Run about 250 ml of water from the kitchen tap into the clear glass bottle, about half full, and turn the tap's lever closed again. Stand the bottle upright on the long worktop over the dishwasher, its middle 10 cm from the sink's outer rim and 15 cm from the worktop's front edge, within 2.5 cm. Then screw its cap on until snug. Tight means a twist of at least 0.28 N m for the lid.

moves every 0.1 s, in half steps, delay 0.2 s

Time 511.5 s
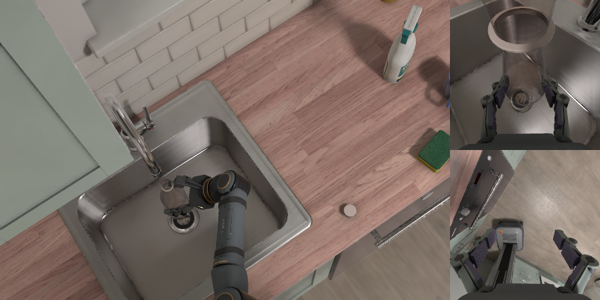C568 R683874373500600500595500469106e660845300 L433917377424564507510500599064e482855295

hold
hold
hold
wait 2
L504494499
hold
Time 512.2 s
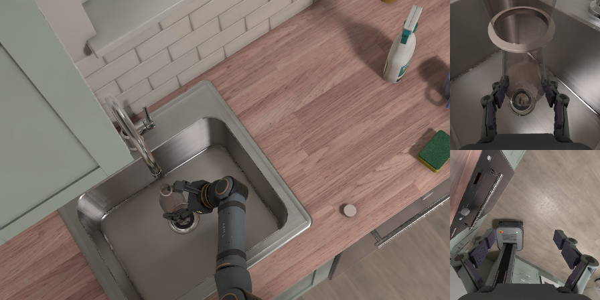C568 R683874373500600500595500469106e660845300 L432921376424564508511500599064e484857295

hold
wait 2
L501500496
L501506496
L501510498
L501510498
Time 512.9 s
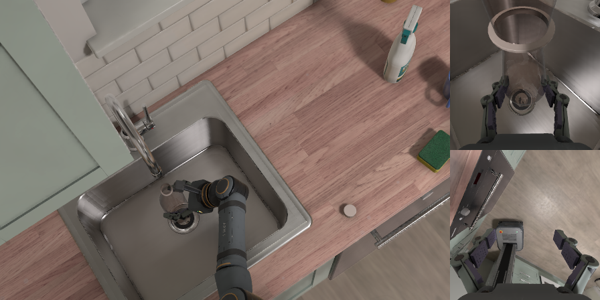C568 R683874373500600500595500469106e660845300 L433922376424564508511500599064e484857295

L501510498
L501510496
L501508496
L501496498
L501496498
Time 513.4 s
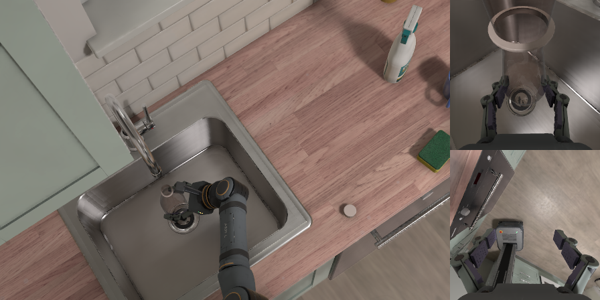C568 R683874373500600500595500469106e660845300 L432924376424564508511500599064e486859296

hold
hold
hold
hold
L501496496500500500540
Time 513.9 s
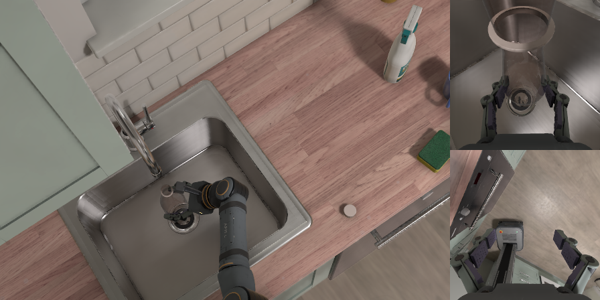C568 R683874373500600500595500469106e660844300 L432924377424564508511500599064e486859296

L501496498500498500540
L501496498500498500540
L501496498500500500540
L501496498500500500540
L501496498500500500540
hold
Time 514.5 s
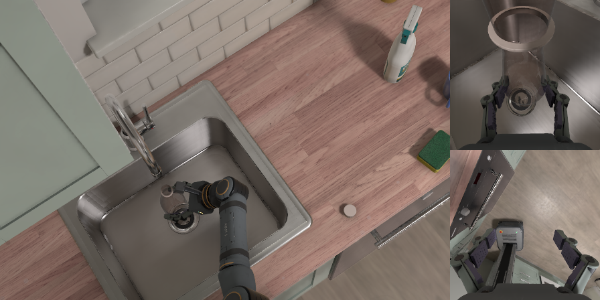C568 R683874373500600500595500469106e660845300 L432924376424564507510500599066e486859296

hold
hold
hold
hold
hold
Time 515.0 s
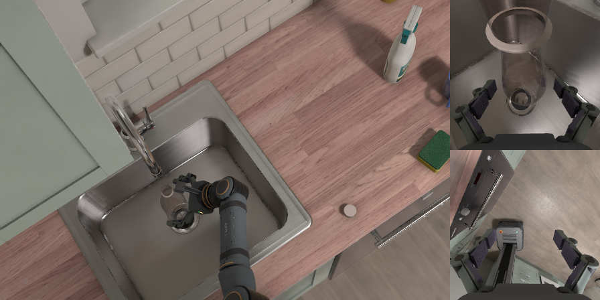C568 R683874373500600500595500469106e660845300 L432924376424564507510501599106e487859296

hold
L505484496
L512470497
L520448496
L526432497
L530412502
L535402507502498499500
L536400510
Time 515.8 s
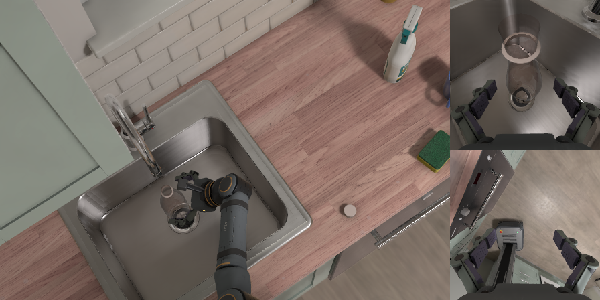C568 R683874373500600500595500469106e660844300 L436915377424564508510500599106e480853294

L537408512
L530422510
L523438508
L514460504
hold
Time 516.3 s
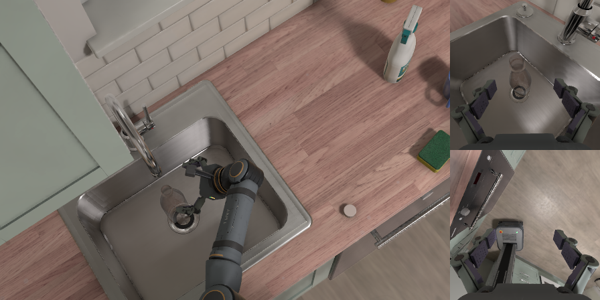C568 R683874373500600500595500469106e660844300 L443897379424565508510499600106e475845295

hold
hold
hold
L501496496
hold
L500496494
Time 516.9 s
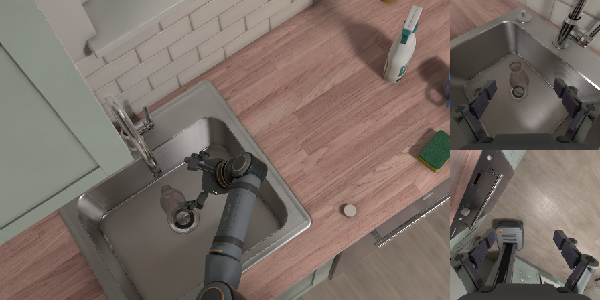C568 R683874373500600500595500469106e660845300 L445892380424565508510500600106e475844296

hold
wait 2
L498484509500504500460
L497470526501506502460
L493450548501512502460
L491438563499516504500
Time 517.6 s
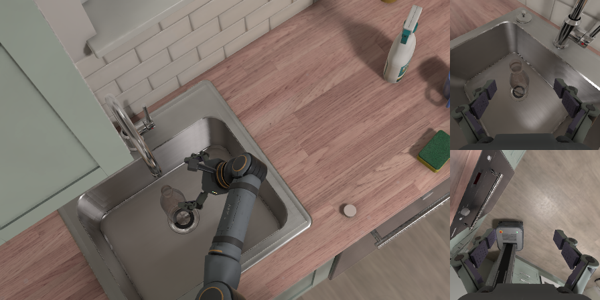C568 R683874373500600500595500469106e660845300 L445892380424565508510500599106e475843296

L482430574500526506460
L474432578500534506460
L466440572500540508460
L464450564500542508473
L465458558500544508500
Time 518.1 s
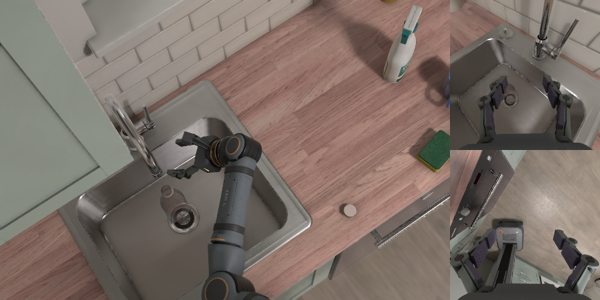C568 R683874373500600500595500469106e660845300 L441879395424563519525501597063e478844303

L464460556500544508500
L464462556500546508500
L461464559502544508500
L453482561502536508500
L447506561502526506500
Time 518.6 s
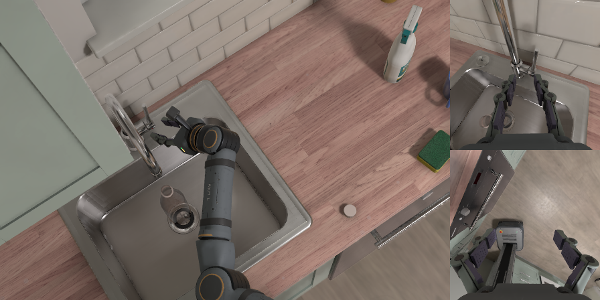C568 R683874373500600500595500469106e660845300 L433870410431559542555504584036e475838304

L452524551
L465528537501508502500
L483518519
hold
L501498496
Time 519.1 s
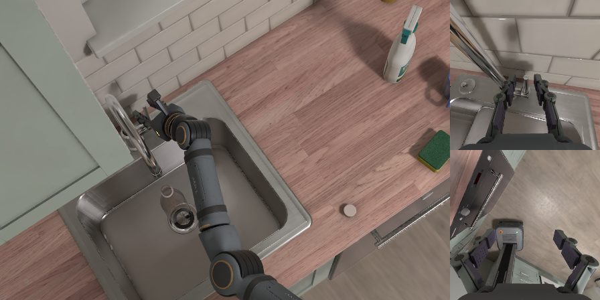C568 R683874374500600500595500469106e660845300 L421872424439557554569506572036e485840316

hold
hold
hold
hold
L503496495500500500464
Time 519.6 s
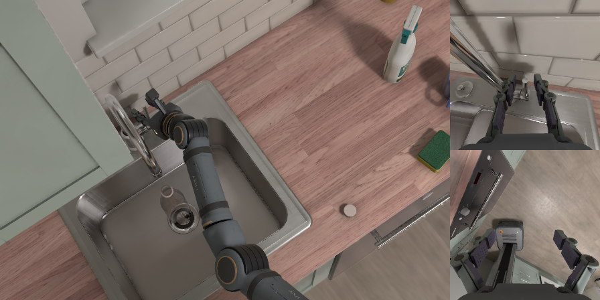C568 R683874373500600500595500469106e660845300 L421873424438557555570506572036e485840316

hold
hold
hold
hold
hold
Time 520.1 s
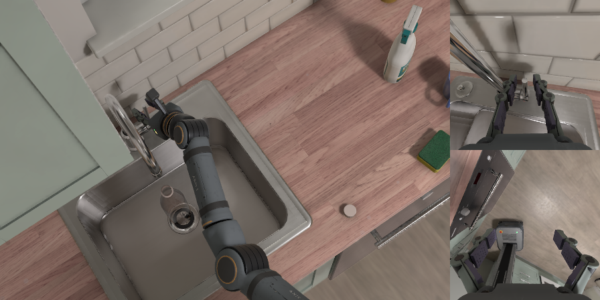C568 R683874373500600500595500469106e660845300 L421873424439557555570506571028e485840316

hold
L501496496
hold
hold
L505496488502500501500
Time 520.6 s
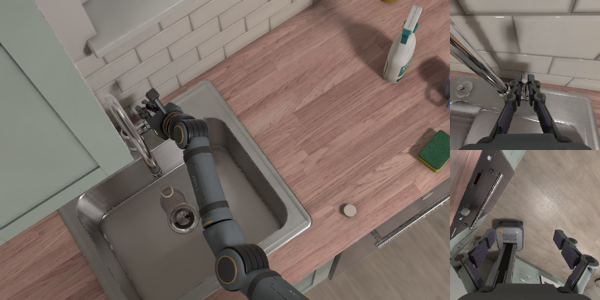C568 R683874373500600500595500469106e660845300 L421873424439557555570506572010e485840316

L510496478505500503500
L516498470510498507500
L522500460518498512500
L528504452522498512500
L531508449520500513500
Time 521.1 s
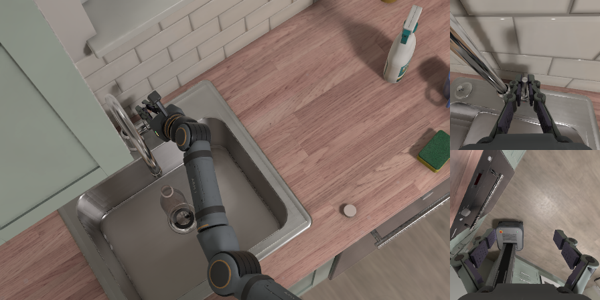C568 R682875375500600499595499469106e660845300 L421873424436552557569506572010e482840312

L529510450515498510500
L527512455510498505500
L521510463505498503500
L516508470
L514506475495498497500
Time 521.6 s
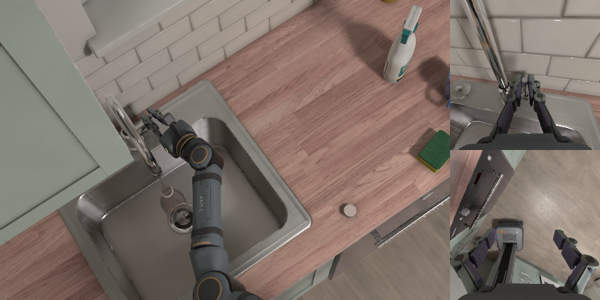C568 R683874374500600499595500469106e660845300 L425874418432533566570500572010e475840300

hold
hold
hold
hold
hold
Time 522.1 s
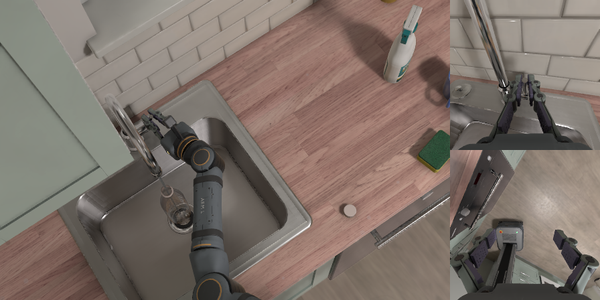C568 R683874374500600500595500469106e660845300 L425874418432532566570500572010e474840299

hold
hold
hold
hold
hold
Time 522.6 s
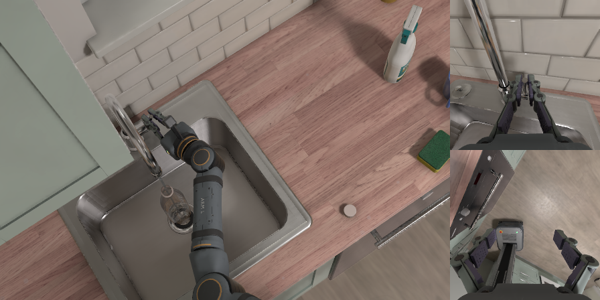C568 R683874374500600500595500469106e660845300 L425874418432532566570500572010e474840299

hold
hold
hold
hold
hold
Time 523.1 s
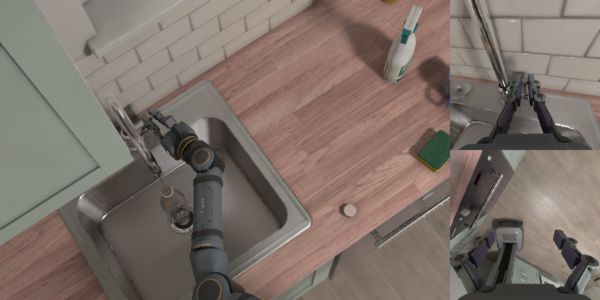C568 R683874374500600500595500469106e660845300 L425874418432532566570500572010e474840299

hold
hold
hold
hold
hold
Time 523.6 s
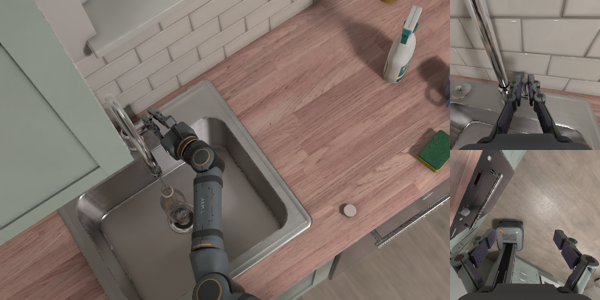C568 R683874374500600500595500469106e660845300 L425874418432532566570500572010e474840299

hold
hold
hold
hold
hold
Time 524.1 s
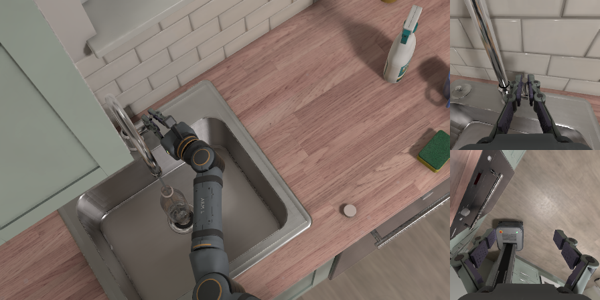C568 R683874374500600500595500469106e660845300 L425874418432532566570500572010e474840299

hold
hold
hold
hold
hold
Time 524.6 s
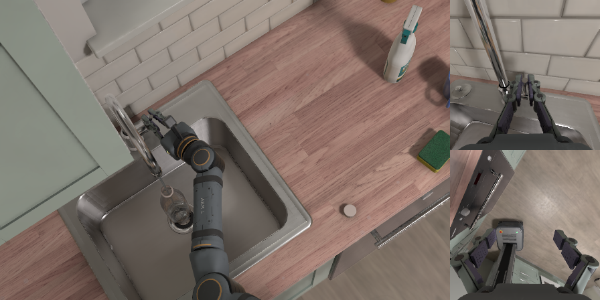C568 R683874374500600500595500469106e660845300 L425874418432532566570500572010e474840299

hold
hold
hold
hold
hold
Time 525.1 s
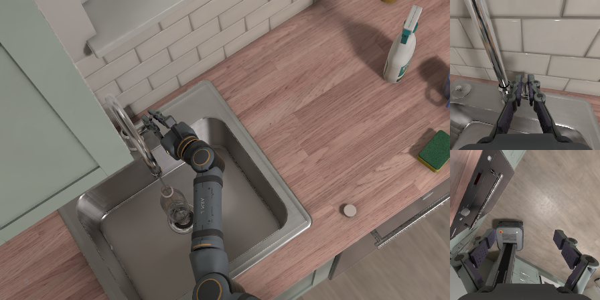C568 R683874374500600500595500469106e660845300 L425874418432532566570500572010e474840299

hold
hold
hold
hold
hold
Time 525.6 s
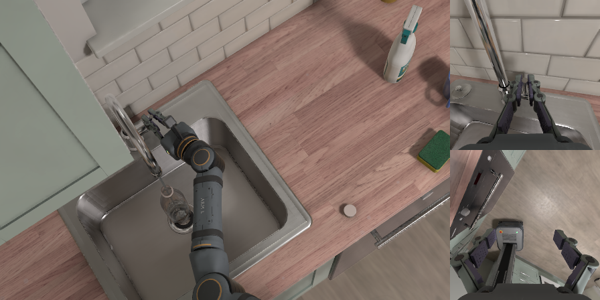C568 R683874374500600500595500469106e660845300 L425874418432532566570500572010e474840299

hold
hold
hold
hold
hold
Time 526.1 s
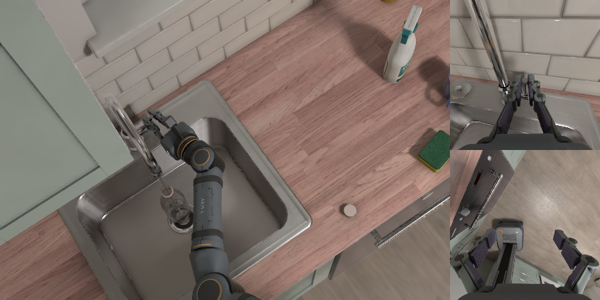C568 R683874374500600500595500469106e660845300 L425874418432532566570500572010e474840299

hold
hold
hold
hold
hold
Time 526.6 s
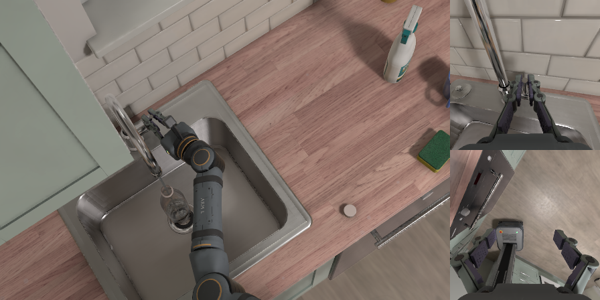C568 R683874374500600500595500469106e660845300 L425874418432532566570500572010e474840299

hold
hold
hold
hold
hold
